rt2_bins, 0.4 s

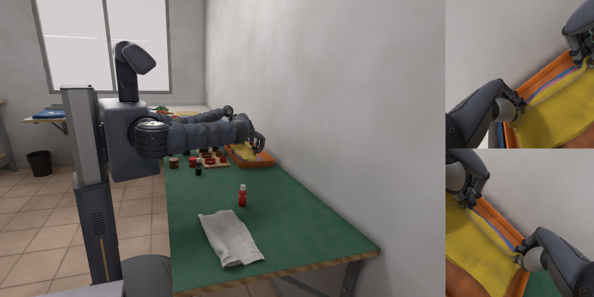R 715 43 81, 6 3 -100, 100 -7 6, 0, tips 16 40 125, 22 53 126, 3 46 125, -13 47 122, -28 49 109. L 765 211 84, 5 -6 -100, -94 34 -7, 0, tips 14 -44 124, 23 -52 126, 2 -50 126, -13 -47 122, -28 -49 109. Base. Camera -113 -931 522, 50 80 -33, 85 -52 3

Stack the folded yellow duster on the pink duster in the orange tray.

0 141 124 114 126 124 128 255 128 128 128 128 128 128 128 128 128 128 128 128 128 128 128 141 124 114 126 124 128 255 128 128 128 128 128 128 128 128 128 128 128 128 128 128 128 128 128 128
